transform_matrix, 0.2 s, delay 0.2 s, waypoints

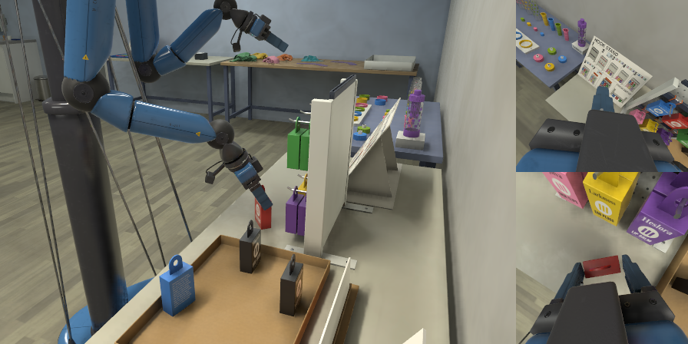R 392 -170 824, 50 8 -86, 16 -99 0, 72. L 511 194 1196, 84 -4 -54, 0 -100 8, 0. Base. Camera 258 -1136 1301, 12 92 -38, 99 -13 0
right matrix: 0.853 0.161 0.497 0.392 0.140 -0.987 0.079 -0.170 0.504 0.002 -0.864 0.824; gripper: 0.072
left matrix: 0.544 -0.002 0.839 0.511 0.062 -0.997 -0.043 0.194 0.837 0.075 -0.542 1.196; gripper: 0.000
base: 0.000 0.000 0.000

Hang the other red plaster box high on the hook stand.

right matrix: 0.851 0.172 0.496 0.391 0.151 -0.985 0.082 -0.170 0.503 0.005 -0.864 0.819
left matrix: 0.543 -0.002 0.839 0.511 0.062 -0.997 -0.043 0.194 0.837 0.076 -0.542 1.195
base: -0.001 0.000 0.001
